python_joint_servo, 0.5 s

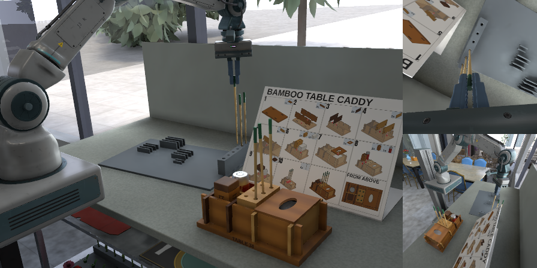R joints 3 46 -17 64 13 72 -58, 684 -131 1089, 0 0 -100, -62 78 0, 6. Torso joints 598. Base. Camera -325 -913 1345, 69 65 -32, 66 -75 -7
arm.servo_j([0.054, 0.796, -0.294, 1.125, 0.222, 1.251, -1.009])
arm.gripper.move(0.006)
torso.move(0.598)
base.move(0.000, 0.000, 0.000)

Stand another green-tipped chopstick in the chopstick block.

arm.servo_j([0.164, 0.596, -0.290, 1.378, 0.177, 1.191, -1.243])
arm.gripper.move(0.000)
